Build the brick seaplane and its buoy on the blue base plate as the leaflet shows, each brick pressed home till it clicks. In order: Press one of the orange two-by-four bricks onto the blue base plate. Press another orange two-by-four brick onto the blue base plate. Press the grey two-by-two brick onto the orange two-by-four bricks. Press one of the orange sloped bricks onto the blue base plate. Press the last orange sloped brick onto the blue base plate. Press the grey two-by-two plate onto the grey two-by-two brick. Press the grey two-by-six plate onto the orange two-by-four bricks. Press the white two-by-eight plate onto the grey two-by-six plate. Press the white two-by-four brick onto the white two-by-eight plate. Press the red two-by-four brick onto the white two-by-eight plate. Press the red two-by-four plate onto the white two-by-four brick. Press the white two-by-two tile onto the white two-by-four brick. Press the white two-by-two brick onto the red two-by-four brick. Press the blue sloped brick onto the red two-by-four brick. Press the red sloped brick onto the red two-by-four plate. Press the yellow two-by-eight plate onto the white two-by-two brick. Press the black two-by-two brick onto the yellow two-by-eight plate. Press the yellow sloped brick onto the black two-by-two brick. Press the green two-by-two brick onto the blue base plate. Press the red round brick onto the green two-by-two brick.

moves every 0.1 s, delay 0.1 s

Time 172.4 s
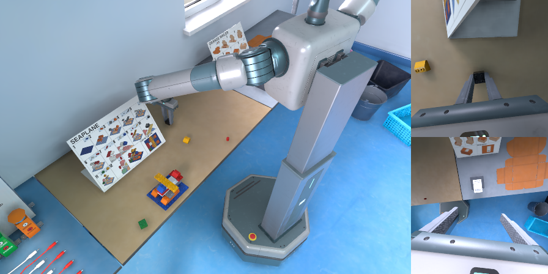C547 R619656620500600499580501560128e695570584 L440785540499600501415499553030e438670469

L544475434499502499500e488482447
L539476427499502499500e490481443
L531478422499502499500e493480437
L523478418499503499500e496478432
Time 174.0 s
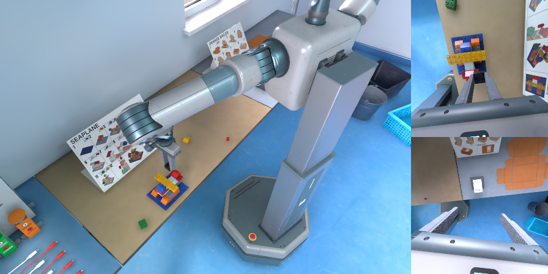C547 R619656620500600500580500560128e694570584 L451763441500600501421500561030e451632384

L495508468
L497505484
hold
hold
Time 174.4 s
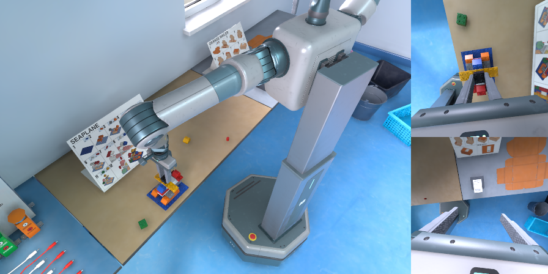C547 R619656620500600500580500560128e694570584 L449765427501600500422500562030e454628379

hold
hold
L502502499501501501500
L503505500
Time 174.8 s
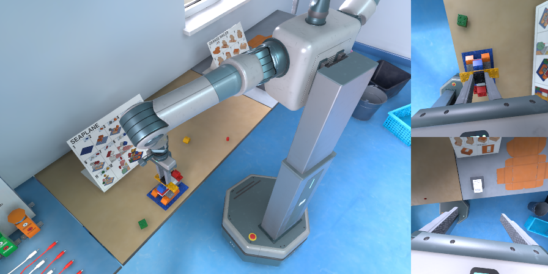C547 R619656620500600500580500560128e694570584 L448765427500600500422501562030e454628379

L503505501
L503503502
L502501500
L502500498
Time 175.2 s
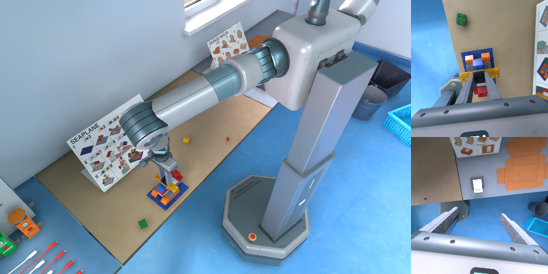C547 R619656620500600500580500560128e694570584 L449767427500600500422500563030e454629380

L501500497
L499500498
L498500499
L499500501
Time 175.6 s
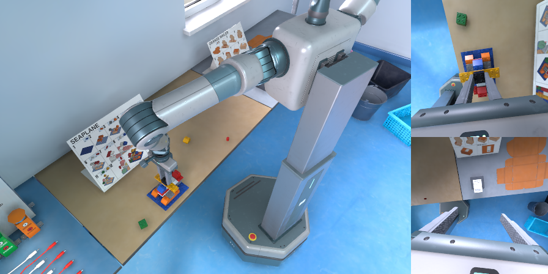C547 R619656620500600500580500560128e694570584 L449767427500600501422499563030e454629380

L500500502
L502501502
L502505501
L502509500
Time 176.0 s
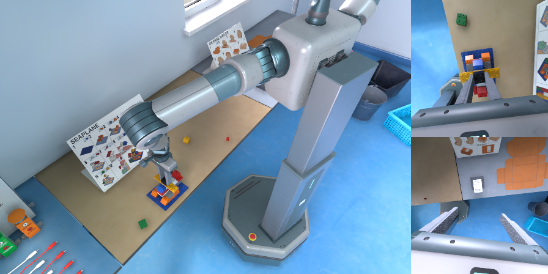C547 R619656620500600500580500560128e694570584 L449767427500600500422500563030e454629380

L502510500
hold
hold
hold
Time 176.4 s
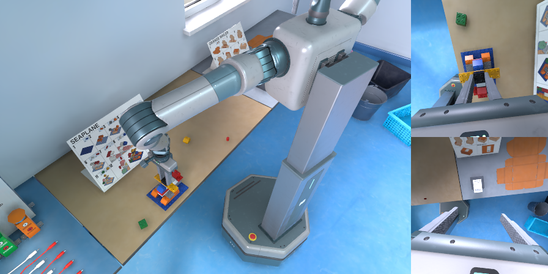C547 R620656620500600500580500560128e694570584 L449768427499600500422499563030e453629380

L501503499
L501500499
L501499499
L501499499500500499511
Re500500500 Le502502497
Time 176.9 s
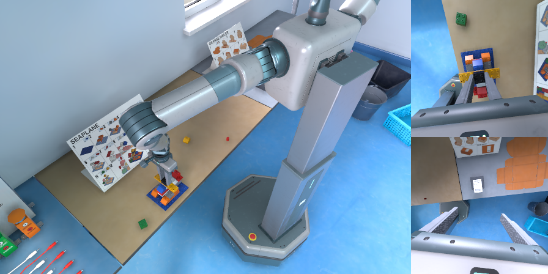C547 R619656620500600500580500560128e694570584 L449768427499600500422500563030e453629380

hold
hold
L501497500
L501488500
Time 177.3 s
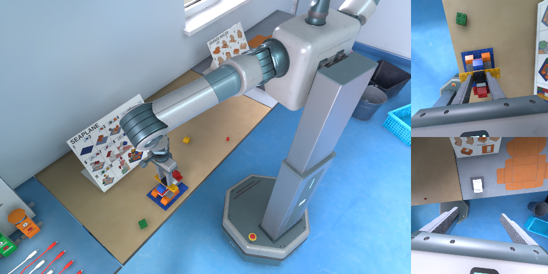C547 R619656620500600500580500560128e694570584 L449768427500600500422500563041e454630380

L502478503
L505476517500499501500
L510481535500498501500
L515492556500497500500
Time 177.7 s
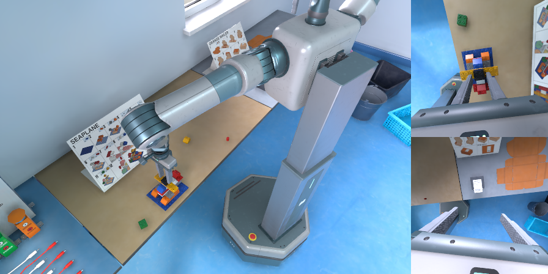C547 R619656620500600500580500560128e694570584 L449763428500600500422500563041e456627377

L518502572500497500506
L519510581500496500500
L521515583500496500500
L521517583500496500500
